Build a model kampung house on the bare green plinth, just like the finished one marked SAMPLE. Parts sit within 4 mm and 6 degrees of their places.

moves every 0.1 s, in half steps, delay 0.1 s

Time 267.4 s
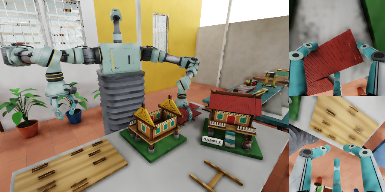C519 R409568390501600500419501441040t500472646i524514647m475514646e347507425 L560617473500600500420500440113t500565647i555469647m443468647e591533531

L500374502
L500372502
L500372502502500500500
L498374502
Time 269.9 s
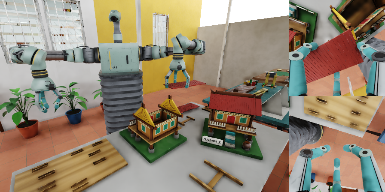C519 R378568413501600500407501462040t500472646i524514647m475514646e328507457 L544555455500600500408500462113t500565647i555469647m443467647e592504510

R502498502500500502500 B486509427
R502498500 L502498500 B486508433
B488507442
B491506454
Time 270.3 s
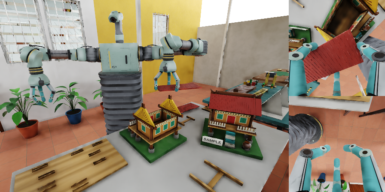C519 R358568436501600500402501482040t500472646i524514647m475514646e317507491 L529555444500600501402500481113t500565647i555469647m443467647e586504488

B494504468
B496502483
B498502490
B499503485
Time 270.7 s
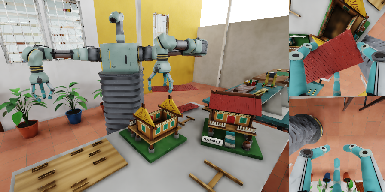C519 R351568447501600500401501490040t500472646i524514647m475514646e315507507 L522555441500600500401500489113t500565647i555469647m443467647e582504477

B498507471
B496510456
B495513443
B495515434
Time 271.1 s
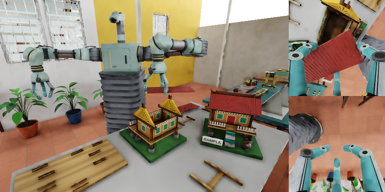C519 R345568458501600500400501500040t500472646i524514647m475514646e315507519 L514555435500600501400500499113t500565647i555469647m443467647e579504468

B494517428
B494518425
B494518424
B495517428
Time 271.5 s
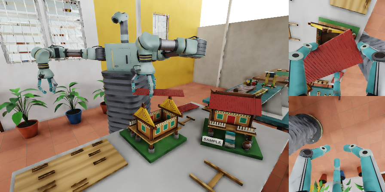C519 R336568484501600500402501521040t500472646i524514647m475514646e319507549 L498555427500600500402500520113t500565647i555469647m443467647e568504447

B495515436
B495512446
B496509458
Lt500499500m510503501 B498506473
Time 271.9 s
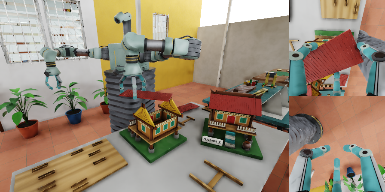C519 R334568507500600500407500538040t500472646i524514647m475514646e329507576 L482555423500600501407500537113t500565647i555469647m443467647e553504428

B499503489
hold
hold
hold
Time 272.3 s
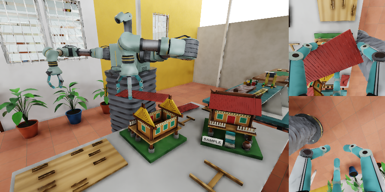C519 R333568512500600500409501540040t500472646i524514647m475514646e332507583 L479555422500600501408500540113t500566647i555469647m443467647e549504424

hold
L510498497504494502500
L519500490509486505500
L532502482515476508500
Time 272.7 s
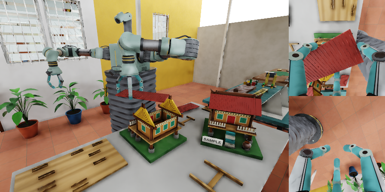C519 R333568512500600500409501540040t500472646i524514647m475514646e332507583 L480555422499600502407499538113t500566647i555469647m443467647e550504424

L539502476519470510500
L544504473521466511500
L544504473523466509500
L544504473525468507500
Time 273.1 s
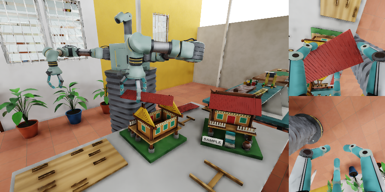C519 R334568512500600500409501540040t500472646i524514647m475514646e332507583 L487556418491599513402489519113t500566647i555469647m443467647e558507428

L543504475525468507500
L543504475526468505500
L543504475526468505500
L541504475526468503500
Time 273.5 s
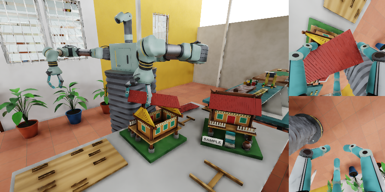C519 R334568512500600500409501540040t500472646i524514647m475514646e332507583 L494557413483595527401484496113t500566647i555469647m443467647e564510432

L541504475528468501500
L541504475528470501500
L543504475528470499500
L543504475528470499500
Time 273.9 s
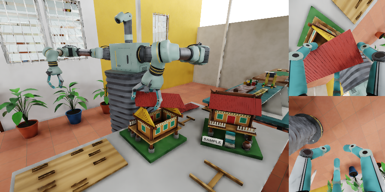C519 R334568512500600500409500540040t500472646i524514647m475514646e332507583 L502558408475588539405485473113t500566647i555469647m443467647e567511434

L541506475530472498500
L541508477531474496500
L539512476531474496500
L537522478531474496500
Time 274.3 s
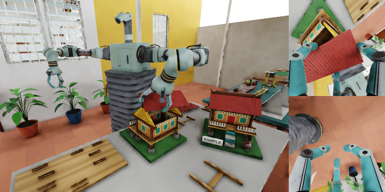C519 R334568512500600500409500540040t500472646i524514647m475514646e332507583 L509560403468580551411493454113t500566647i555469647m443467647e566513434

L532536484529476495500
L519552494521484496500
L505562507510492497500
L497556512
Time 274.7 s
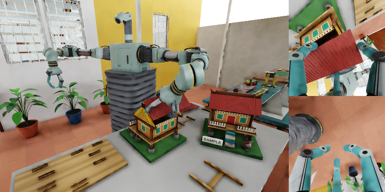C519 R334568512500600500409500540040t500472646i524514647m475514646e332507583 L514567400462571559418504442113t500566647i555469647m443467647e563515431

L495542511
L495522509
L497510508
L497502506500500500500
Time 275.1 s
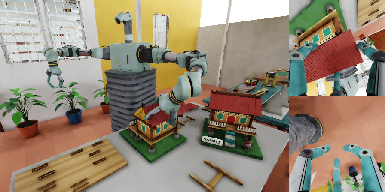C519 R334568512500600500409500540040t500472646i524514647m475514646e332507583 L513575402462571559418505442113t500566647i555469647m443467647e563519431

hold
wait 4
L500496504
L499496506
hold
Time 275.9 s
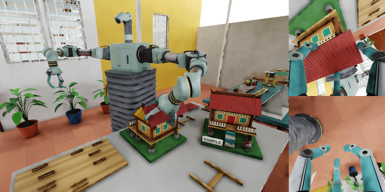C519 R334568512500600500409500540040t500472646i524514647m475514646e332507583 L513576402462571559418505442113t500566647i555469647m443467647e563519431

hold
hold
L495504507
L488510513
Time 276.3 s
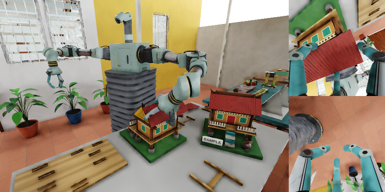C519 R334568512500600500409500540040t500472646i524514647m475514646e332507583 L513576403462571559418505442113t500566647i555469647m443467647e563519431

L486510512
L487506507
L492502503500496502500
L496500503498494504500
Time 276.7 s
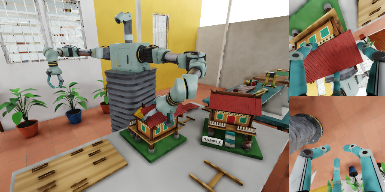C519 R334568512500600500409500540040t500472646i524514647m475514646e332507583 L510578404462571559418505442113t500566647i555469647m443467647e563520432

L499498506498492504500
L501498506498496504500
L501498506498498502500
hold
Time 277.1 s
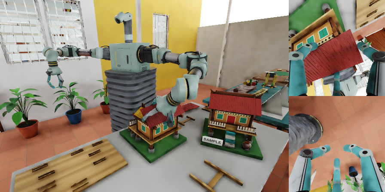C519 R334568512500600500409500540040t500472646i524514647m475514646e332507583 L510578404458571557421502439113t500566647i555469647m443467647e565520433

hold
hold
Li495501501m505502501
Lt500501500i500500501m500500501
Lt500502500i501499500m499499500
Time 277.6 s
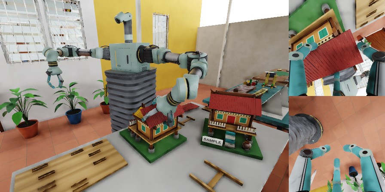C519 R334568512500600500409500540040t500472646i524514647m475514646e332507583 L510578404458571556421501439114t500566647i555468647m443467647e565520433

Lt500503500i502499500m498499500
Lt500504500i503498500m497498500
Lt500506500i507495500m494497500
Lm496498500
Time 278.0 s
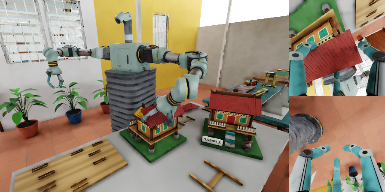C519 R334568512500600500409500540040t500472646i524514647m475514646e332507583 L510578404458571556421502439122t500570647i559467647m440465647e565520433

hold
Li501500500
hold
R500488502 L504490498
R502472502 L509478493
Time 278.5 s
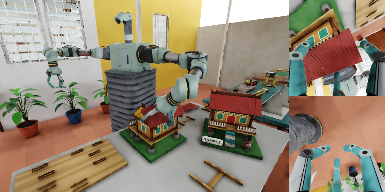C519 R334568512500600500409500540040t500472646i524514647m475514646e332507583 L510578404458571556421502439130t500574647i564464647m437464647e565520433

R502444502 L509452489
R502414502 L507424493
R500392502 L504398497
R500384502 L502382502
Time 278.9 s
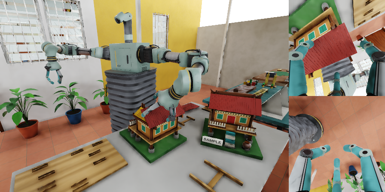C519 R334556512500600499409501540040t500472646i524514647m475514646e333504583 L511569402458571556421502439130t500574647i564464647m437464647e565518433

R500396504 L500374502
R502420502 L500372504
R500450502 L500376502
R500476502 L500382504
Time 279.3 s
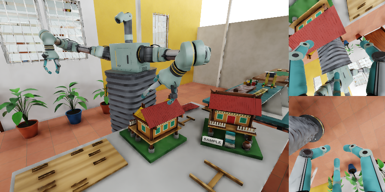C519 R334539512500600499409501540040t500472646i524514647m475514646e334495581 L512546402458571556421501439130t500574647i564464647m437464647e566511433

L498398504
L498422504
L500452504e487466494
hold
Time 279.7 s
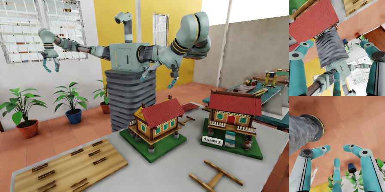C519 R334537512500600500409501540040t500472646i524514647m475514646e334494581 L512529402458571556421501439130t500574647i564464647m437464647e564504432

L502492504
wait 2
L500498502
hold
R500498504
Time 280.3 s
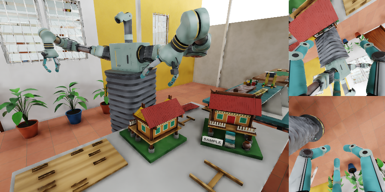C519 R334537512500600500409500540040t500472646i524514647m475514646e334494581 L512527402458571556421502439130t500574647i564464647m437464647e563501432

R499498506
hold
R500498504
hold
